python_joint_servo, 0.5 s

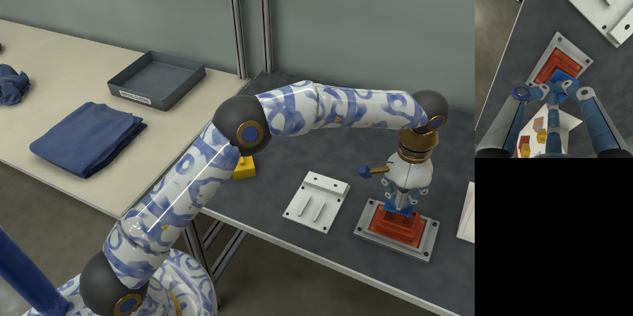R joints 5 50 -29 61 22 74 -54, 617 -196 115, 0 -1 -100, 92 40 0, 2, tips 0 -7 146, 8 4 147, -9 4 147. Torso joints 529. Base. Camera 51 -419 810, 41 59 -69, 75 -65 -10
arm.servo_j([0.088, 0.867, -0.499, 1.067, 0.382, 1.289, -0.943])
arm.gripper.move(0.002)
arm.move_thumb(0.000, -0.007, 0.146)
arm.move_index(0.008, 0.004, 0.147)
arm.move_middle(-0.009, 0.004, 0.147)
torso.move(0.529)
base.move(0.000, 0.000, 0.000)

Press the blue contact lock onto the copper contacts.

arm.servo_j([0.100, 0.896, -0.505, 1.054, 0.403, 1.270, -0.879])
arm.gripper.move(0.000)
arm.move_thumb(0.000, 0.000, 0.142)
arm.move_index(-0.004, -0.001, 0.140)
arm.move_middle(0.002, -0.001, 0.140)
